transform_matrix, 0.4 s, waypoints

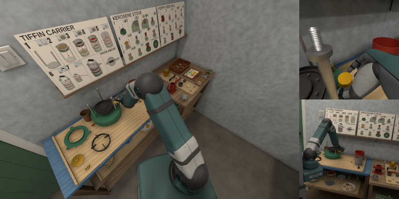R 617 343 103, 16 66 -73, 97 -23 0, 30, tips 15 16 124, 15 78 125, 6 44 73. Base. Camera 17 161 773, 65 -10 -75, -15 -99 0
matrix: 0.170 0.972 0.160 0.617 0.715 -0.234 0.659 0.343 0.678 0.002 -0.735 0.103; gripper: 0.030; thumb: 0.015 0.016 0.124; index: 0.015 0.078 0.125; middle: 0.006 0.044 0.073
base: 0.000 0.000 0.000

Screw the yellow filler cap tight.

matrix: 0.107 0.989 0.107 0.618 0.804 -0.149 0.576 0.344 0.585 0.024 -0.811 0.103; middle: 0.007 0.043 0.075
